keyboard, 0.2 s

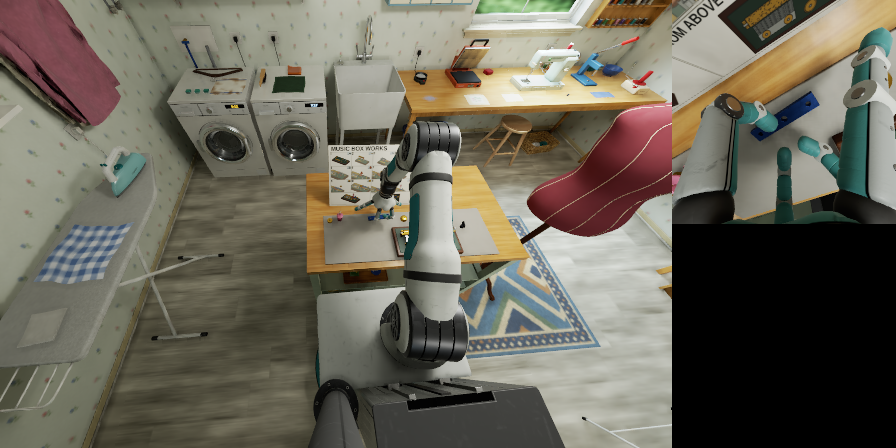R 222 893 626, 1 100 0, 15 0 -99, 34, tips 0 -25 132, 108 -35 133, 15 20 133, -14 20 133, -111 -36 131. Base. Camera 941, 1 84 54, 100 -1 0

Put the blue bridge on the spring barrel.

> f7 s1
